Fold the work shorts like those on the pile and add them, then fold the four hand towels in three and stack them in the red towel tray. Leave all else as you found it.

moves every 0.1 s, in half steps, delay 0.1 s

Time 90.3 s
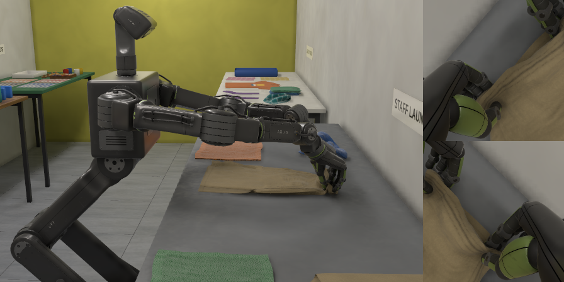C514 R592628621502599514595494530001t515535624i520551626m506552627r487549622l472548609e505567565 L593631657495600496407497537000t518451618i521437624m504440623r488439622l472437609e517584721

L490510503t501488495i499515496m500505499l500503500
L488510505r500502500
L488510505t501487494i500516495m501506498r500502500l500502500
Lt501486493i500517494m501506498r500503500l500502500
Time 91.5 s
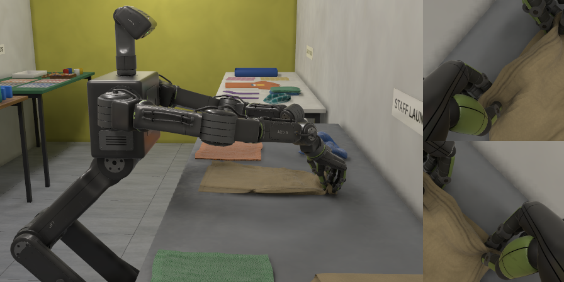C514 R592628621502599514595494530001t515535625i520551626m506552627r487550622l472548609e505567565 L590631658496600496407497537000t518451619i521437626m504443624r488445622l472443609e516585724

L491510502t501484492i499520493l500501500
L494508502m501507497r500502500l500501500
Ll500501500
Lt500483491m501507497
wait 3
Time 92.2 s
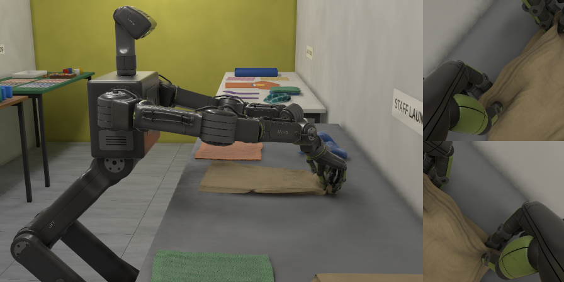C514 R592628621502599514595494530001t515535625i520551626m506552627r487550622l472548609e505567565 L589631658495600496407497537000t519451620i522437626m504444624r488447622l472445609e516585724

Li498521492l500501500
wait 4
R494490500 L490500501503500500500
R489482502 L486490502502500499500
R483470502499500496500 L481472503500500494500
R476462502498500494500 L477456501499500490500
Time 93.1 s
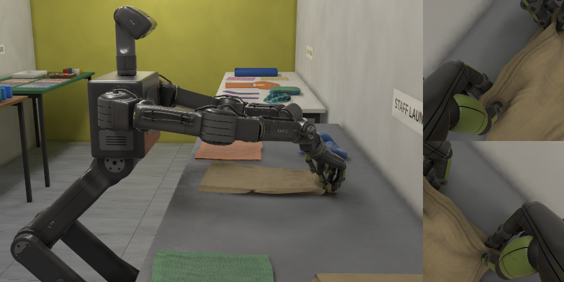C514 R590626621502599514595494530001t515535624i520551626m506552627r487549622l472548609e504565563 L588630658496600497407497537000t518451620i522437626m504444624r488447622l472445609e515585727

R473458502499500496500 L475448498498500489500
R476458502499500496500 L477450498499500490500
R481468503499500496500 L483462499499500493500
R486478502500500497500 L489474499500500494500
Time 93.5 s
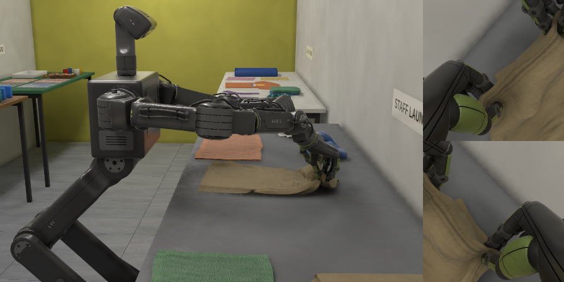C514 R586617622507599513595490529001t515535624i520551626m506552627r488548622l472548609e502560558 L584619658504600497407505537000t518451620i522437626m504444624r488447622l472445609e514583732

R493488501 L493486501
hold
hold
hold
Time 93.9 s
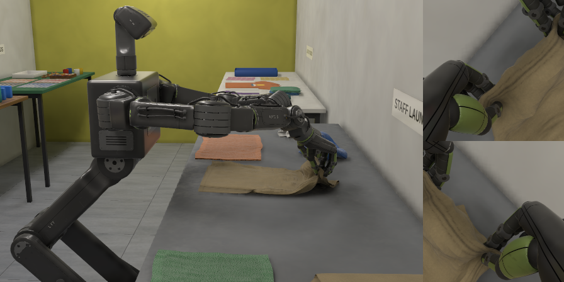C514 R585615622507599513595489529001t515535624i520551626m506552627r488548622l472548609e501560558 L583617658506600497407507537000t518451620i522437626m504444624r488447622l472445609e514582732

hold
R491492502500500497500e497492497 L493490501499500498500
R484484503500500494500e495488491 L487482500498500494500
R477472501499500490500e486484481 L480470501498500489500
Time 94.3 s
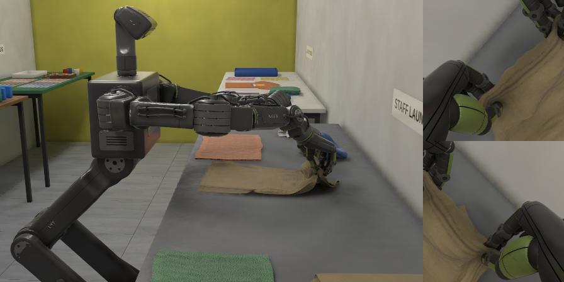C514 R584615622508599513595488529001t515535624i520551626m506552627r488548622l472548609e501559557 L582616658507600496407508537000t518451620i522437626m504444624r488447622l472445609e514582733

R470466502498500489500 L474462501498500486500
R463462503497500487500 L469458503500500484500e492492525
R461452504500498484500 L469446503497500481500
R463456503500498484500 L469452503498500483500
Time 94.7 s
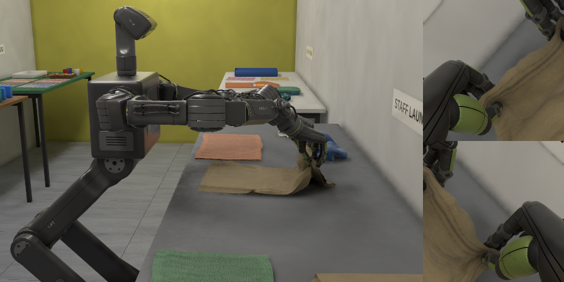C514 R577605623519597513593478530001t515535624i520551626m506552627r488548622l472548609e496554551 L576606659520598495409521536000t518451620i522437626m504444624r488447622l472445609e512580739

R467466502498500489500 L470462502498502486500
R476472502498500491500 L479470503498500489500
R484480503500500494500 L486480502499500493500
R491488502 L493488501
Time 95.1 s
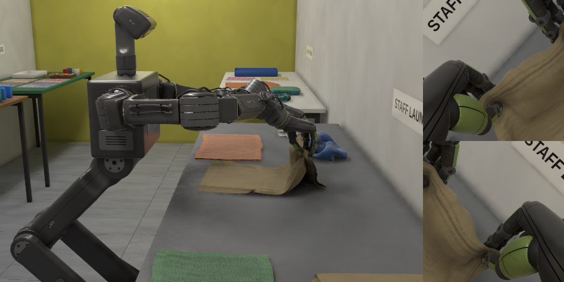C514 R572600623526596512591471530001t515535624i520551626m506552627r488548622l472548609e493553547 L572600659529596494411529536000t518451620i522437626m504444624r488447622l472445609e511579742

hold
hold
R497498500499500498500
hold
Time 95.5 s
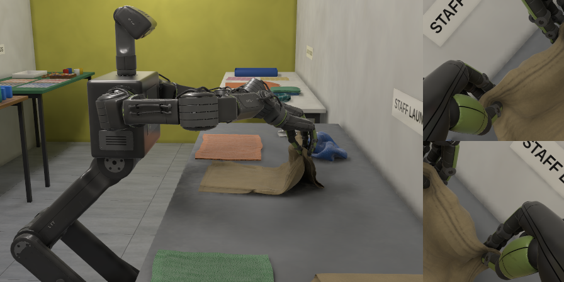C514 R572599623527596512591471530001t515535624i520551626m506552627r488548622l472548609e493553547 L572599659529596494412529536000t518451620i522437626m504444624r488447622l472445609e511579742

hold
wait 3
B498500500
B490500500
B477500500
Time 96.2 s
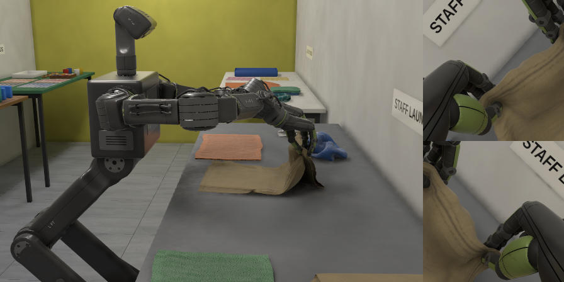C514 R572599623527596512591471530001t515535624i520551626m506552627r488548622l472548609e491553547 L572600659529596494411529536000t518451620i522437626m504444624r488447622l472445609e509579742

B463500499
B451500499
B443500499
B439500500
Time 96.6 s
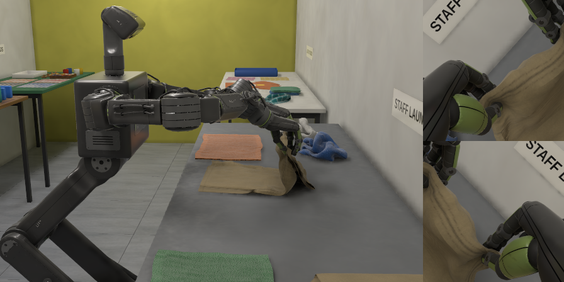C514 R554599624527596512591471530001t515535624i520551626m506552627r488548622l472548609e471553548 L554599660529596494412529537000t518451620i522437626m504444624r488447622l472445609e490579744

B438500500
B442500500
B446500499
B455500499
